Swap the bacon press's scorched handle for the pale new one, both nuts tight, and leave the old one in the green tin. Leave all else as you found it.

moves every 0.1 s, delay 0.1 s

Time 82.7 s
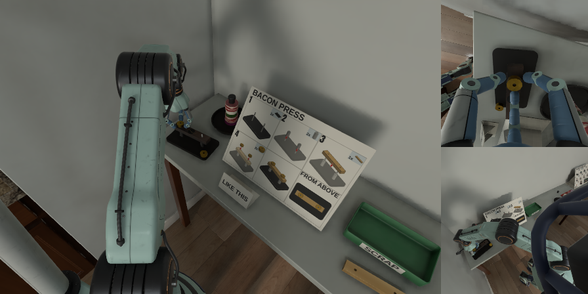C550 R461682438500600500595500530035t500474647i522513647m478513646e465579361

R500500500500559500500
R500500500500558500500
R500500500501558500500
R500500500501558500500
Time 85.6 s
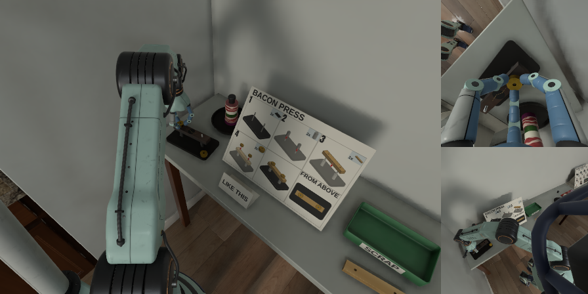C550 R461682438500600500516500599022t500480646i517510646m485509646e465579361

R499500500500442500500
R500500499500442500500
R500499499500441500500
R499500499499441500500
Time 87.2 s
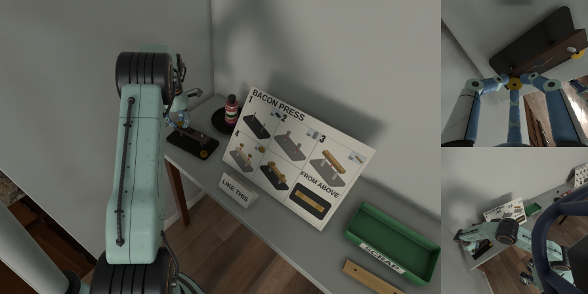C550 R461682438500600500489500401022t500480646i517510646m485509646e465579361

hold
Rt500507497i491492495m510496496
R501500500500501500500t500503499i497497499m504499499
R501500500500503500500t500499500i501501500m499500500
R501500500500510500500t500497500i503502500m497501500
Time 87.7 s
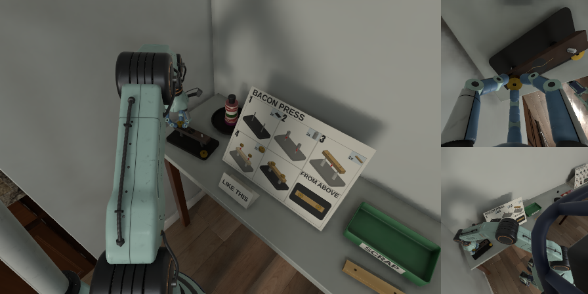C550 R461682438500600500489500401023t500480646i517510646m484509647e465579361

R501500500500518500500t500495500i504502500m496502500
R500500500500535500500
R500500500500551500500t500499500m498501499
R500500500500557500500m498501500
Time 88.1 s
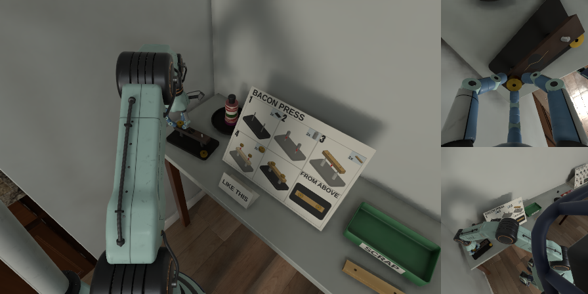C550 R461682438500600500450500413032t500475646i521512647m480511647e465578361

R500500500500558500500t500501500m498501500
R500500500500558500500t500499500
R500500500500558500500i501501500m499501500
R500500500500559500500
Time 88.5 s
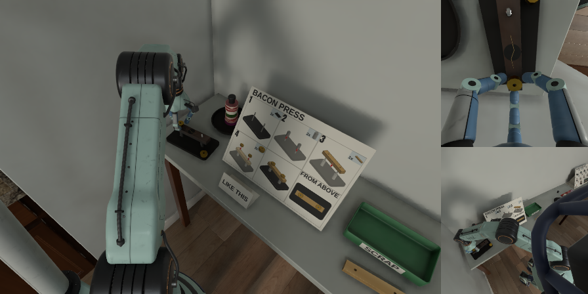C550 R461682438500600500404500472033t500476646i521512647m479512647e465578361

R500500500500559500500
R500500500500559500500
R500500500500559500500
R500500500500559500500
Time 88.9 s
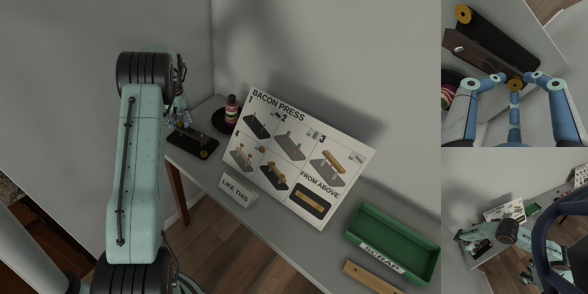C550 R461682438500600500425500566035t500475646i522513647m478513647e465578361

R500500500500559500500
R500500500500559500500
R500500500500558500500
R500500500500558500500
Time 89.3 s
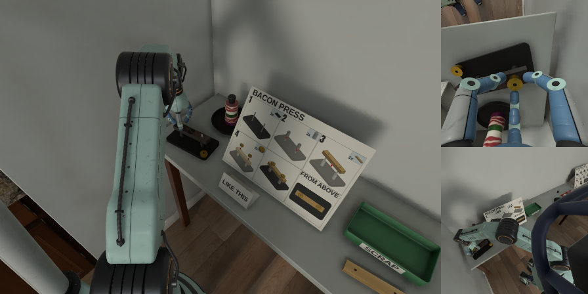C550 R461682438500600500494500600035t500475646i522513647m478513647e465579361

R500500500501559500500
R500500500501559500500
R500500500500559500500
R500500501500558500500
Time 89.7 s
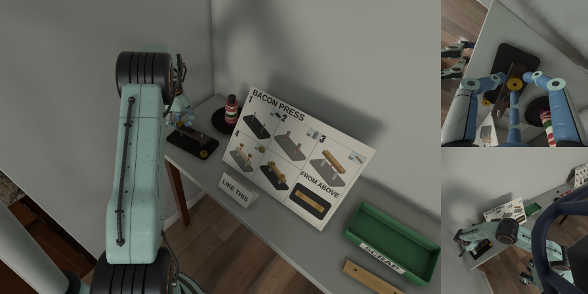C550 R461682438500600500573500568035t500475646i522513647m478513647e465578361

R500500500500558500500
R500500500500559500500
R500500500501559500500
R500500500501558500500
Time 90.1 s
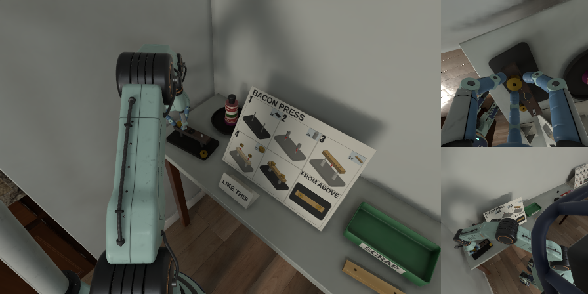C550 R461682438500600500597500475035t500475646i522513647m478513647e465579361

R500500500500558500500
R500500500500559500500
R500500500500555500500
R499500500500534500500
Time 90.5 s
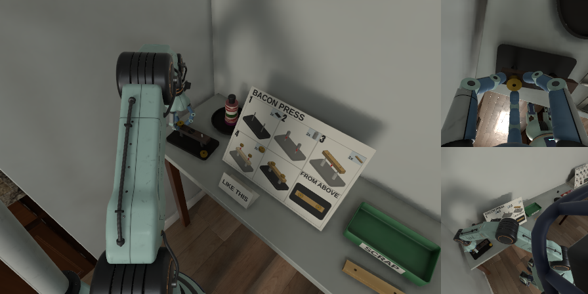C550 R461682438500600500542500409035t500475646i522513647m478513647e466579361

R500500500500512500500
R500500500
hold
Rt500505500i495497500m505497500
Rt500510500
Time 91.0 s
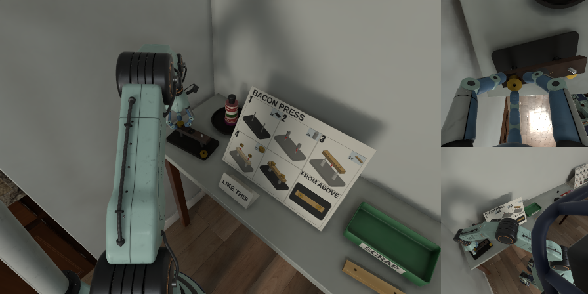C550 R461682438500600500523500403035t500475646i522513647m478513647e465579361

R500500500500499500500t500504500
R500500500500498500500t500505500i495497500m505497500
R500500499500497500500t500501499i499499499m502499499
R500500500500493500500t500506498i494496497m507496497
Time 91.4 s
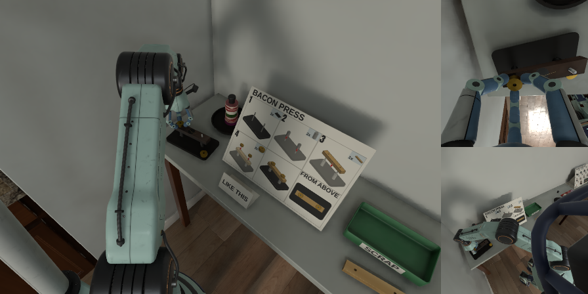C550 R461682438500600500525500403024t500480647i518510647m482510648e465578361

R500501500500484500500t500510496i489494494m512493494
R500500500500466500500t500511495i488493494m513493493
R500500500500450500500t500508497i491495496m510494495
R500500500500443500500t500509496m511494494
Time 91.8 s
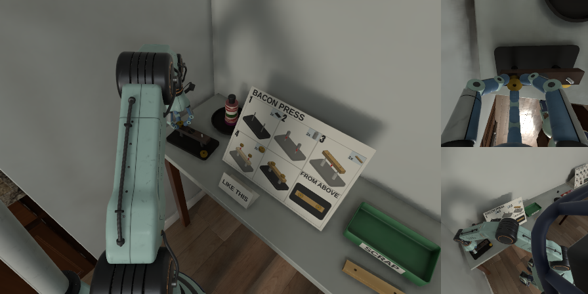C550 R461682438500600500550500414022t500481647i516510646m483510647e465579361

R500500499500442500500t500510496i490493495m512493494
R500500500500441500500t500511495i489492494m514493493
R500500500500440500500i488492494m514492493
R500500500500441500500
